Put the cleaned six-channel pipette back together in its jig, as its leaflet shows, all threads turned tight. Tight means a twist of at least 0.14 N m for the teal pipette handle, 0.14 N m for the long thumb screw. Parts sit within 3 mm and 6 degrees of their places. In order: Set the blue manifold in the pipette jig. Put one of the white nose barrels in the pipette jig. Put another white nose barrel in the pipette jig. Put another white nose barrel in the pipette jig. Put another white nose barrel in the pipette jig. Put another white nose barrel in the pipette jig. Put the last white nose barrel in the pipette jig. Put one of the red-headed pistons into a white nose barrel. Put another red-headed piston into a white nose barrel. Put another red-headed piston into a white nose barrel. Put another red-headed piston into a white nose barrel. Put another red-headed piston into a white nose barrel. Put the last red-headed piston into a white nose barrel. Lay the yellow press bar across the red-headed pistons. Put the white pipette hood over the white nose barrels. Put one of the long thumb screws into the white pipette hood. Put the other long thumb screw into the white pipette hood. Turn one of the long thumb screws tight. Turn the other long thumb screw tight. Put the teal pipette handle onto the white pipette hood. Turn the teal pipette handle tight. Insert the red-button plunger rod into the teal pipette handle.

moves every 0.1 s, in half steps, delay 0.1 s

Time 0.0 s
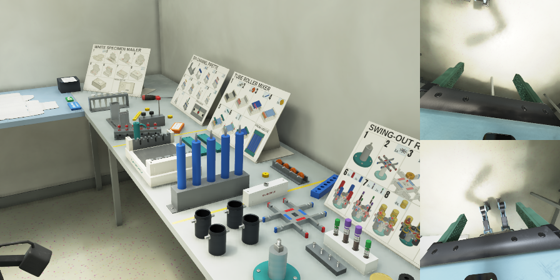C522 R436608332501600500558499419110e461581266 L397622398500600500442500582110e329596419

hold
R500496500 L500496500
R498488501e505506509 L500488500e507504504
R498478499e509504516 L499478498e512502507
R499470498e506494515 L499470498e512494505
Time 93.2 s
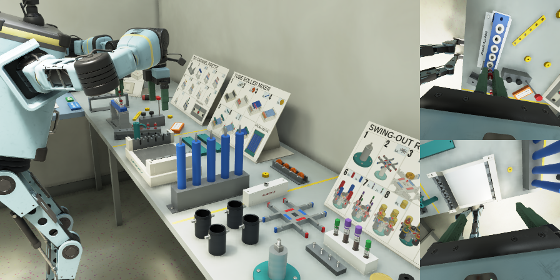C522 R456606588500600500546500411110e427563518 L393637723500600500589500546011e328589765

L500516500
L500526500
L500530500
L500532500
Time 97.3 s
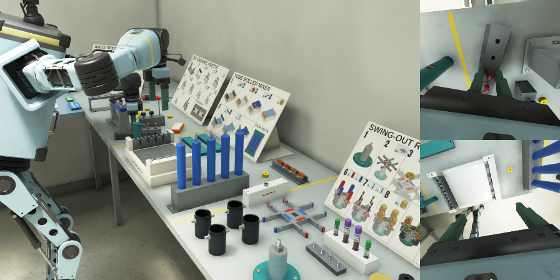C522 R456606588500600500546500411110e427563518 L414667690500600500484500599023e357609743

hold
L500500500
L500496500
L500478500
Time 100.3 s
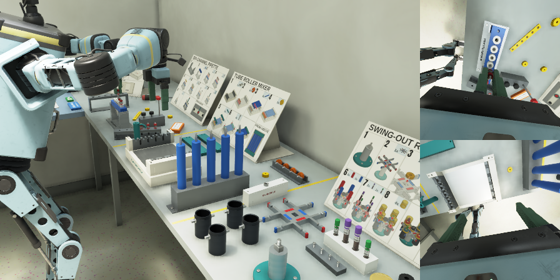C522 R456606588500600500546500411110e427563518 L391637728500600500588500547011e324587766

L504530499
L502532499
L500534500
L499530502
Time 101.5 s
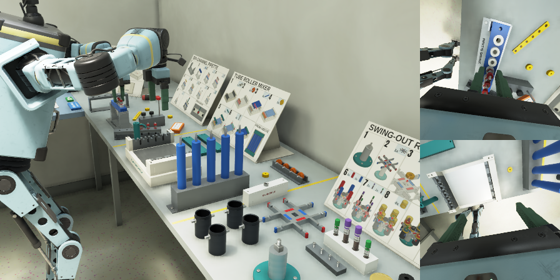C522 R456606588500600500546500411110e427563518 L391646727500600500588500547025e323591765

L502464499
L507444494500494500500
L513438482500484500500
L528456467500468500500
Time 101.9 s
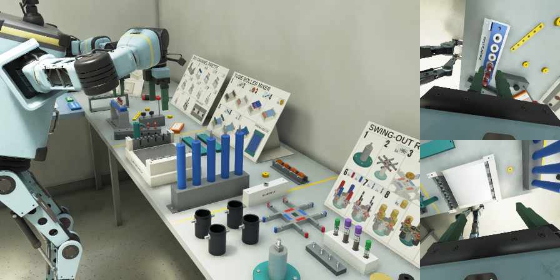C522 R456606588500600500546500411110e427563518 L392636726501600500586499552025e326588765

L544488450500452500500e566498483
L553512441500440500500
L556524436500434500500
L558526433500432500500
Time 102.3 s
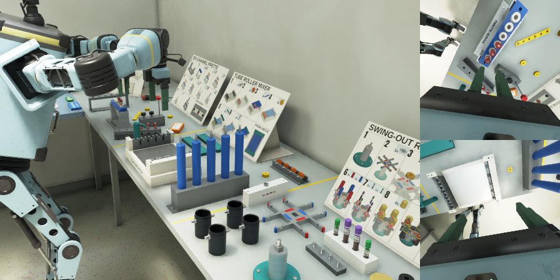C522 R456606588500600500546500411110e427563518 L403636714500600500557500582025e342590760

L558528433500432500500
L558528433500432500500
L558528433499432498500
L551538439501440498500
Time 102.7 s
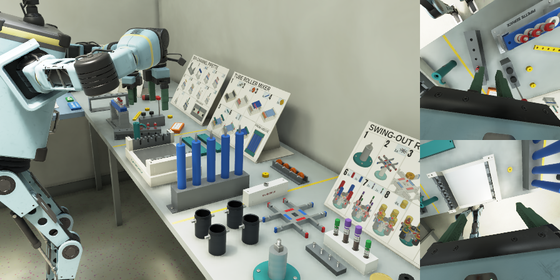C522 R456606588500600500546500411110e427563518 L416642699500600500509500600025e357596749

L538558453500454500500e540528457
L525564470500470500500
L511554488499484498500
L503534497
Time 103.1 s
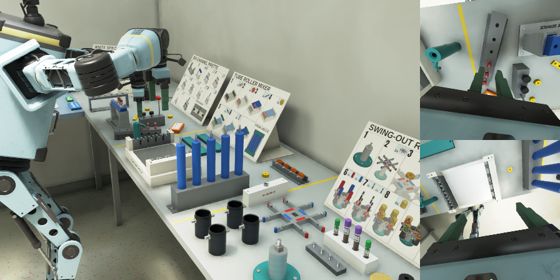C522 R456606588500600500546500411110e427564518 L422655691500600500484500599025e363602742

L500516500
hold
hold
hold
L501522502
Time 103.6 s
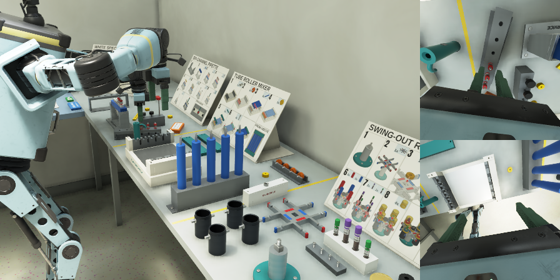C522 R456606588500600500546500411110e427563518 L422657691500600500483501599025e363603741

L501542502
L498548501
L500540500502500499500
L500524500
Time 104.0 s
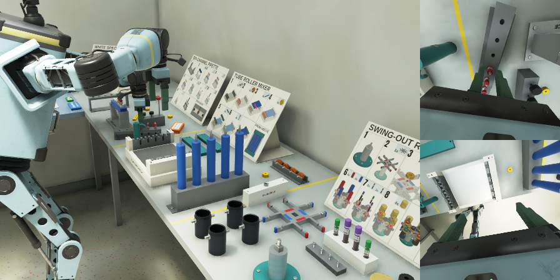C522 R456606588500600500546500411110e427564518 L422665692500600500483500599025e362607740

L500510500500502500475
hold
hold
hold
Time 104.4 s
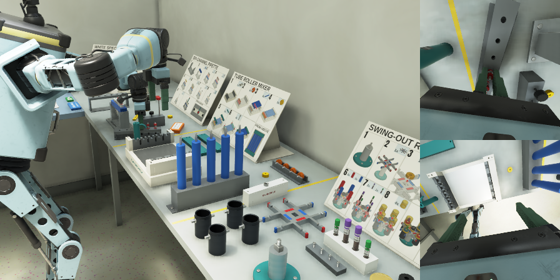C522 R456606588500600500546500411110e427563518 L422667691500600500484500599012e362608740

L500496500
L500476500
L500454500
L500438506500504500500
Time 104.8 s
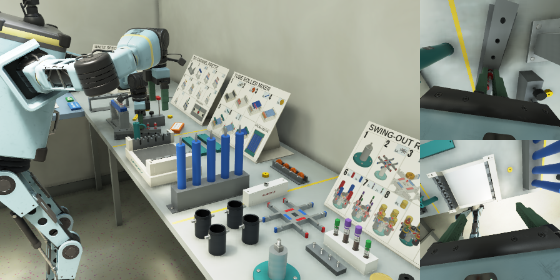C522 R456606588500600500546500411110e427564518 L422663691500600500484500599011e362606741

L497432518500510500500e499460519
L491438542500524500500
L486450565498538501500
L478456575499548502500
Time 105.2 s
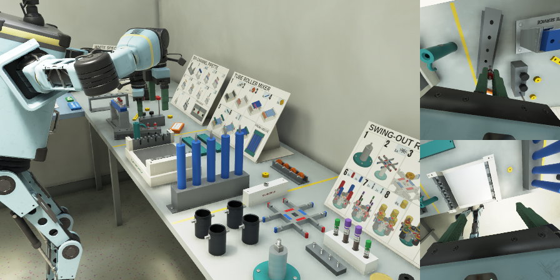C522 R456606588500600500546500411110e427563518 L421650698501600500498500600011e358598747

L473452579501554502500
L466450575500556500500
L458452571500554500500
L450452565500556500500
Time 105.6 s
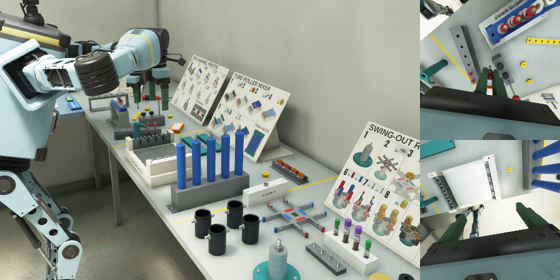C522 R456606588500600500546500411110e427563518 L414640715501600500537500593011e347591757

L442452557501556502500e434464538
L434450551501556502500
L429454544499554502500
L433466534498548501500
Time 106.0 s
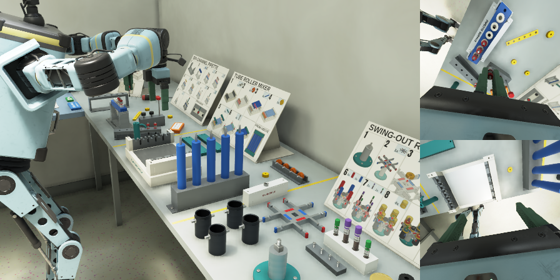C522 R456606588500600500546500411110e427564518 L401629727500600500572500569011e331584765

L441484526500540500500
L457518517500528500500
L474548510501516502500
L487554506501508502500
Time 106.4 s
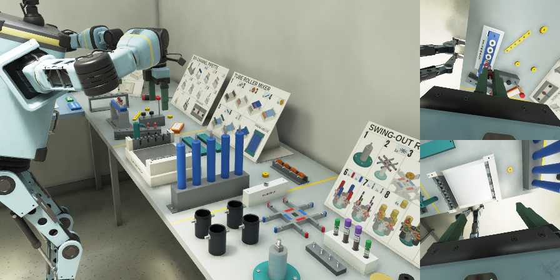C522 R456606588500600500546500411110e427564518 L389629732500600500588500548011e320584767

L496542501
L500524500
hold
hold
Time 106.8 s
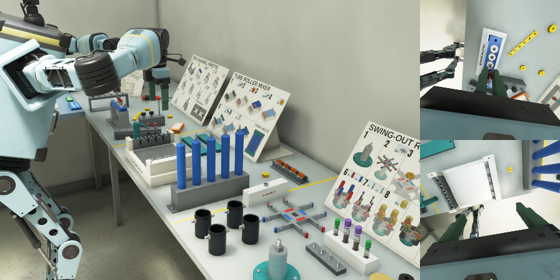C522 R456606588500600500546500411110e427564518 L388637733500600500589500546011e319587767

hold
L500510500
L502522499
L502530499
L500532500
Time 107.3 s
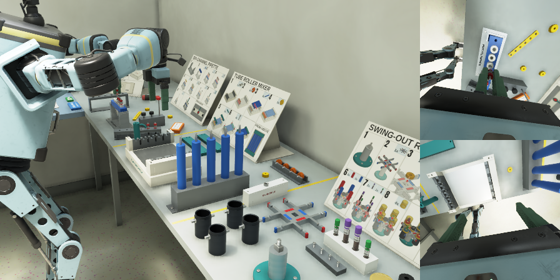C522 R456606588500600500546500411110e427564518 L389640732500600500589500546011e319588766

L500532500
L500530500
L500518500
L500506500
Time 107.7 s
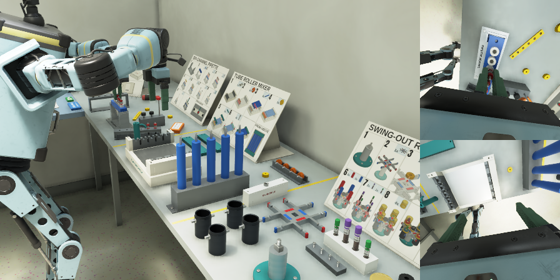C522 R456606588500600500546500411110e427564518 L389646732500600500589500546011e319591766

hold
hold
hold
L500500500500500500515
hold
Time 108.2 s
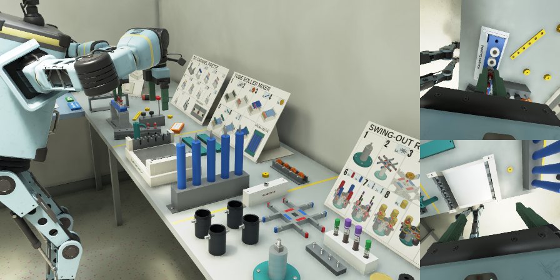C522 R456606588500600500546500411110e427564518 L389646732500600500589500546011e319591766

hold
hold
L500496500
L500476500
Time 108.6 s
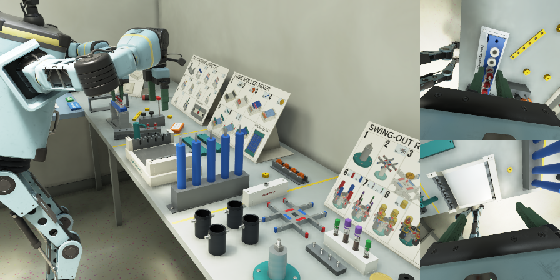C522 R456606588500600500546500411110e427564518 L389646732500600500589500546026e319591766

L500452500500498500500e503476503
L507434494500494500500e511470503
L516432483500486500500e527474498
L532456468500472500500
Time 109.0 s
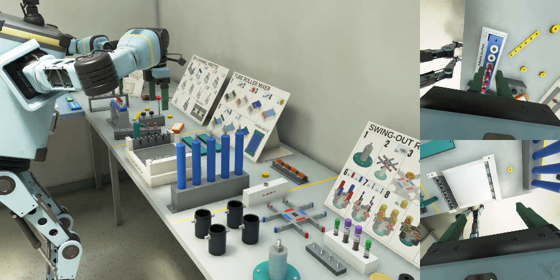C522 R456606588500600500546500411110e427563518 L390635732500600500587500549026e322585766

L549488454500460500500
L560514443500450500500
L565524437500442500500
L566528435500440500500
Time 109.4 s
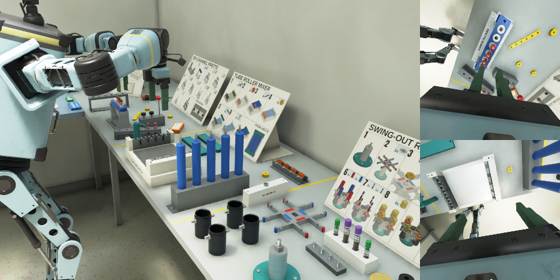C522 R456606588500600500546500411110e427563518 L401634721500600500567500575026e338588761

L567528437500442500500
L569526436502442499500
L566528435501440498500e575514449
L566530435499440498500
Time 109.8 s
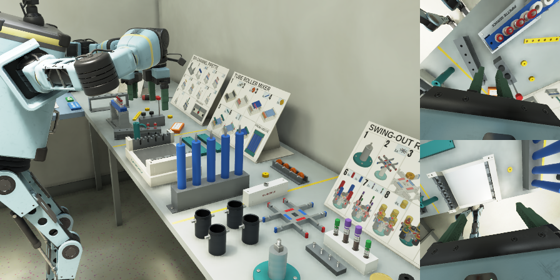C522 R456606588500600500546500411110e427563518 L415639707499600500528500596026e356593751

L566532439499444498500
L552548449500454500500
L537562464502466499500
L520558482501482498500
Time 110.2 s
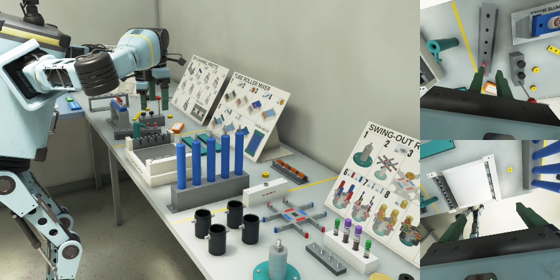C522 R456606588500600500546500411110e427563518 L428649694499600500489500599026e367598739

L507542494499494498500
L500524500
hold
hold
